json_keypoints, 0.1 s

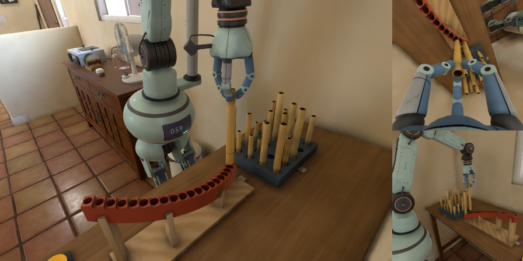R 433 -61 312, 0 0 -100, -53 85 0, 14, tips 0 -14 146, 13 8 146, -14 8 146. Base. Camera 780 -421 520, -69 50 -52, 62 79 -7
{"arm": {"points": [433.2, -61.1, 432.5, 442.2, -75.3, 312.4, 423.9, -46.1, 312.5], "thumb": [0.0, -14.1, 145.7], "index": [12.9, 8.1, 145.9], "middle": [-14.4, 7.5, 146.1]}, "base": [0.0, 0.0, 0.000]}

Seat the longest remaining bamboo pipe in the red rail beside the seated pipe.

{"arm": {"points": [430.8, -59.2, 424.5, 435.9, -67.8, 304.4, 425.0, -50.4, 304.5], "thumb": [0.0, -1.2, 138.7], "index": [-4.1, 0.1, 135.9], "middle": [4.9, -4.1, 134.1]}, "base": [-0.2, -0.3, 0.000]}
